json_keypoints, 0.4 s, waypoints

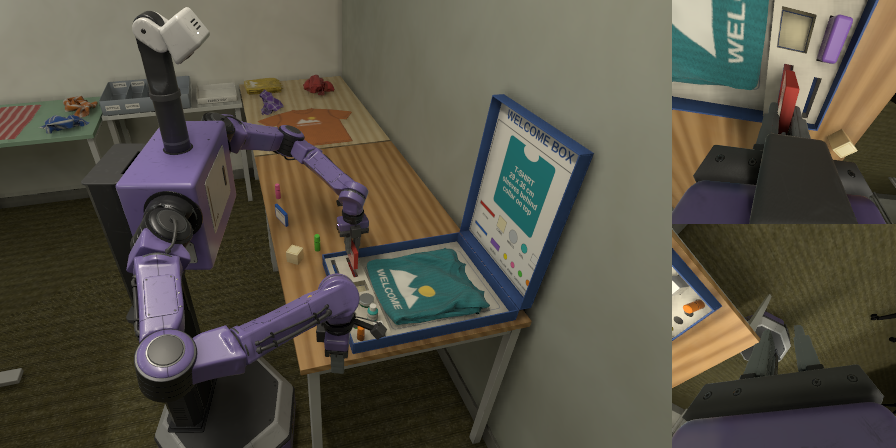R 431 -334 203, 0 0 -100, -10 -99 0, 30. L 479 179 109, 0 0 -100, -97 -24 0, 18. Base. Camera 428 -966 1056, 0 80 -59, 100 0 0
{"right": {"points": [430.7, -333.8, 322.7, 433.6, -309.6, 202.6, 428.5, -359.1, 202.8]}, "left": {"points": [479.1, 178.7, 228.6, 460.2, 174.0, 108.6, 497.2, 183.1, 108.5]}, "base": [0.0, 0.0, 0.000]}

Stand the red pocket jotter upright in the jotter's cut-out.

{"right": {"points": [430.4, -334.2, 322.7, 433.3, -309.5, 202.7, 428.3, -359.1, 202.7]}, "left": {"points": [478.9, 177.8, 203.8, 462.0, 173.3, 83.8, 496.1, 181.8, 83.8]}, "base": [-0.9, 0.0, 0.000]}
